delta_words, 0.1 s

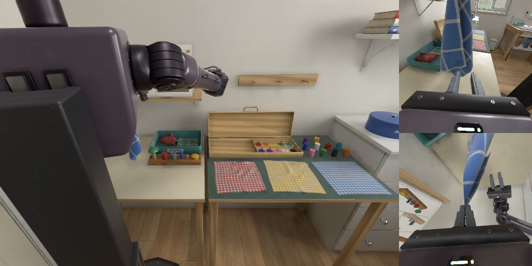R -381 268 839, -58 65 49, -41 29 -87, 2. L -510 475 804, 93 36 10, 10 0 -99, 24. Base. Camera 1482, -1 48 88, 100 2 0

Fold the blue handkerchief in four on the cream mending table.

R left 2 away 1 tipaway 5 ccw 4 tipright 3 close 2 L right 0 B500500500
